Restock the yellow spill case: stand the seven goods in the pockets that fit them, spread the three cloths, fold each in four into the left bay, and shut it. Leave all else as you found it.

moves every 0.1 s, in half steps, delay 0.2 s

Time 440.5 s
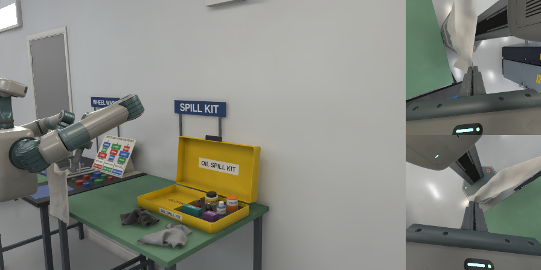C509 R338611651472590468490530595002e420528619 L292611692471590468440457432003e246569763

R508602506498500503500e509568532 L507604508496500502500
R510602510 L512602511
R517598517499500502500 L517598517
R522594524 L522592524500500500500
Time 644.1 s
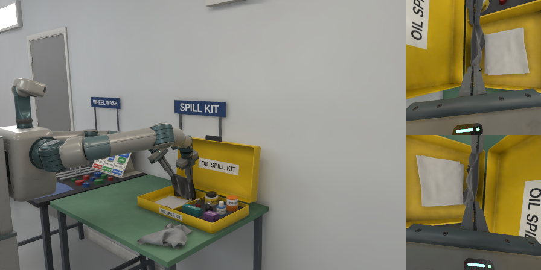C509 R480640708506590543569465563004e455557600 L453639732553585501449533421004e332581738

R459552458 L459550458
R458550456501500498500 L459552458501500498500
R458550456 L459552458
R459550458 L459550458e478530509
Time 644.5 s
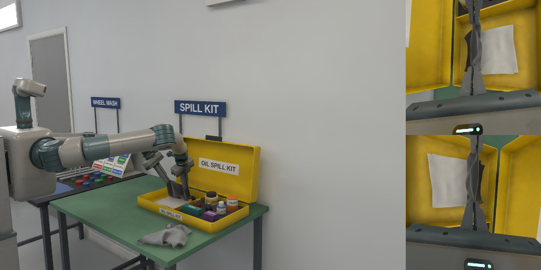C509 R474649701506590543569465563004e456557594 L447648725553585501449533421004e327585741

R459552458e509536472 L459550458e482528507
R462548460e508542469 L462548460
R464544461e506534475 L466544462
R468536466e504526481 L468538466
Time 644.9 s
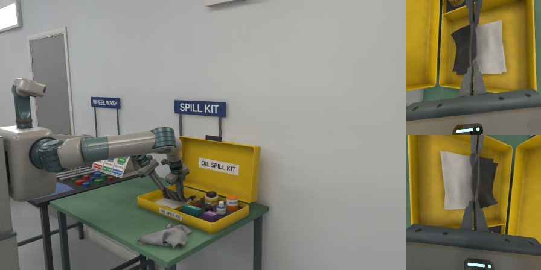C509 R467657694507590544569464563004e458559589 L440657718554584501449534421004e323590743

R470532470e502516487 L468532469
R470528473 L471528471
R473526473 L473526473
R476522475 L476524475
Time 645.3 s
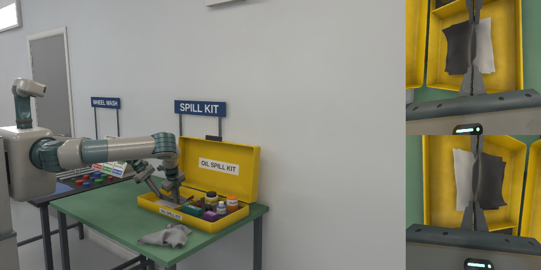C509 R462664689507590544569464563004e458564584 L435663713554584501449534421004e321594744

R481518479 L480518480
R485510487 L487510488
hold
hold
